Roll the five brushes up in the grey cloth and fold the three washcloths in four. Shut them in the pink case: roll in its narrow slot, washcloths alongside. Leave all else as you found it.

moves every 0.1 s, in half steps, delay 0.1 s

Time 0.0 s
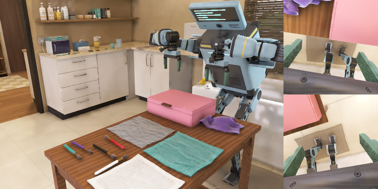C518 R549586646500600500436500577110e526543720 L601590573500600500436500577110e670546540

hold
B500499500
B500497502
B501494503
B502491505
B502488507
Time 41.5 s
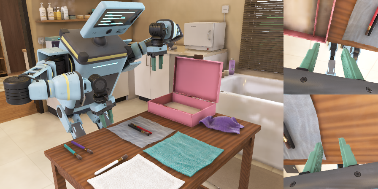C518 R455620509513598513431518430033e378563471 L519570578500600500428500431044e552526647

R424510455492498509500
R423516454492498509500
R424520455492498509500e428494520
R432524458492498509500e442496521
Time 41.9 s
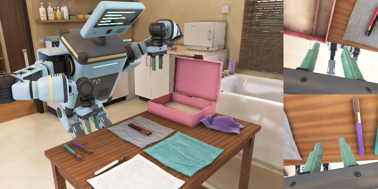C518 R439623499507599507432510428033e362563474 L519570578500600500428500431044e552526647

R442526465492496509500e451496517
R457530475493496510500e473504511
R471532482493498507500e488508506
R485540490
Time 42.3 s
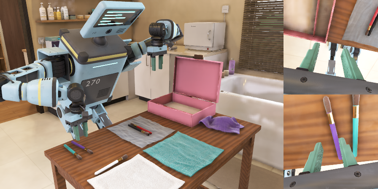C518 R427630492501600501433501426033e351563478 L519570578500600500428500431044e552526647

R495544497
R500542500
R502534501499500502500
R500518500
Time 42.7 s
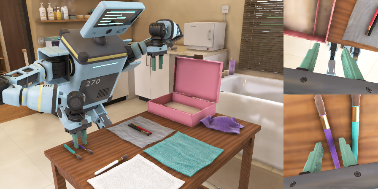C518 R426638492500600500433500426033e352565478 L519570578500600500428500431044e552526647

hold
hold
hold
R502500501500500500474
hold
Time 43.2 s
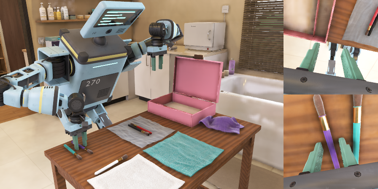C518 R426639492500600500433499426033e353566477 L519570578500600500428500431044e552526647

R500500500
hold
hold
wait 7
R502480501
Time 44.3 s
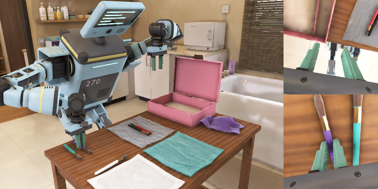C518 R426639492500600500433499426011e353566477 L519570578500600500428500431044e552526647

R502460501
R505450503501500498500
R512452508505500496500
R525462517507502493500
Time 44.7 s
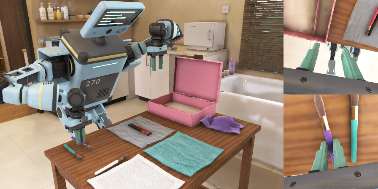C518 R427633492500600500433500426011e352564478 L519570578500600500428500431044e552526647

R539472525508504491500
R555478533510504490500e540492484
R568482539510504490500
R575486542510504490500
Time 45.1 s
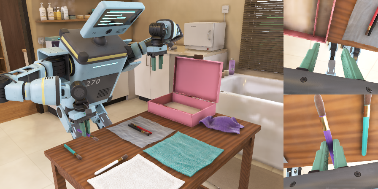C518 R435626497506600506432509427011e356563476 L519570578500600500428500431044e552526647

R580490546512504489500
R579492545512502489500
R574494544511502488500
R572498540510504490500
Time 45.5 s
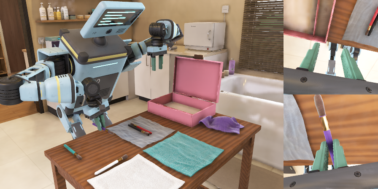C518 R451623507514598514431519430011e371564472 L520570578500600500428500431044e552526647

R569504538510504490500e563508497
R571508537510504490500
R571512537507504490500
R570516539507502490500
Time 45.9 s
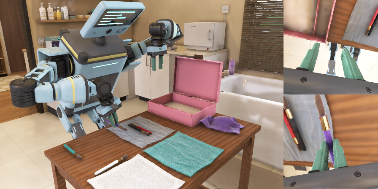C518 R467624515521596520431529434011e385567471 L519570578500600500428500431044e552526647

R567518537510502490500
R559522534510504490500
R550526532508504491500
R538530526505502493500
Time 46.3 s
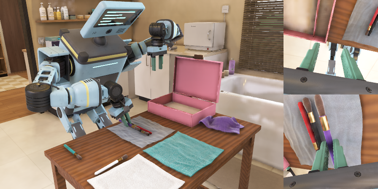C518 R481628523528592526432538438011e397572473 L520570578500600500428500431044e552526647

R525534520502500497500
R514534515501500498500
R509530508e511510505
R505518503
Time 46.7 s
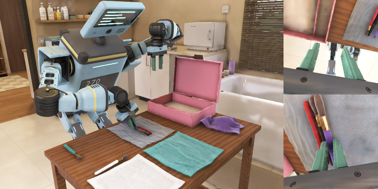C518 R487635528531591528432542439011e403578475 L520570578500600500428500431044e552526647

hold
hold
hold
R500498500500500500510
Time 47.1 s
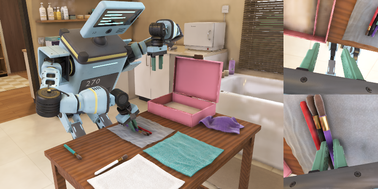C518 R488637529531591528433542439011e404578475 L519570578500600500428500431044e552526647

hold
R500500500
hold
hold
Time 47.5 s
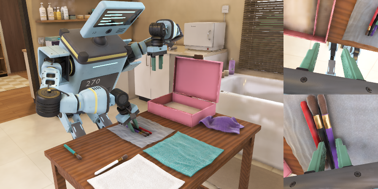C518 R488637529531591528433542439021e404578475 L519570578500600500428500431044e552526647

hold
R495482497
R488462489500500500503
R479454481499500502500
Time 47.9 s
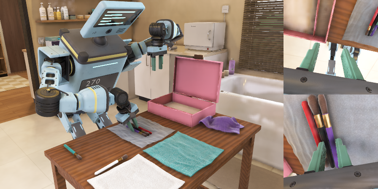C518 R487634528531591528433542439021e403577475 L520570578500600500428500431044e552526647

R470458477497500505504
R458464469493500507500
R447470464492500509503
R440476461493500510500
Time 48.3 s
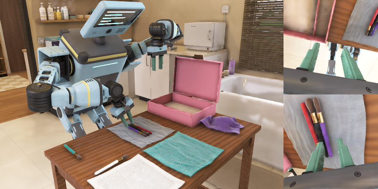C518 R478625521527593524431536438029e394570472 L520570578500600500428500431044e552526647

R434480459492500512500
R430482454490500510500e436474494
R425486453490500510504e435472499
R425490453492500512500
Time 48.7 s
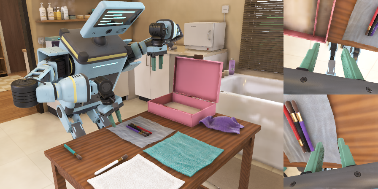C518 R465621513521596518429528436033e385566471 L520570578500600500428500431044e552526647

R428494457492500512500
R429498455492500509500
R427502454492500509500
R425506450493502510500
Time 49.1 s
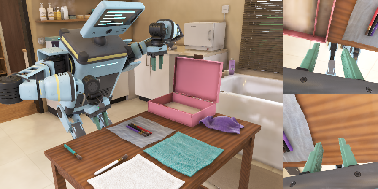C518 R449620503515598512427519435033e369563472 L520570578500600500428500431044e552526647

R422512448493502510500
R417516448493500510500
R419518449492500509500
R425522453492500509500
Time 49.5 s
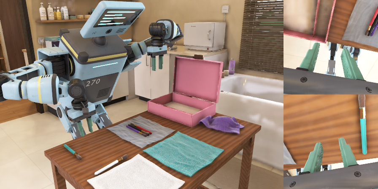C518 R432623492508599507425510434033e353562477 L519570578500600500428500431044e552526647

R435526460493500510500
R452528467493500510500
R467532477493500507500
R482540487495500504500
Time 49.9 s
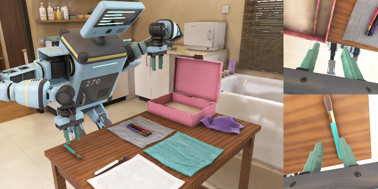C518 R420629483501600502425502434033e343562482 L519570578500600500428500431044e552526647

R493544495498500503500
R500542500e510502492
R502536501
R501520498
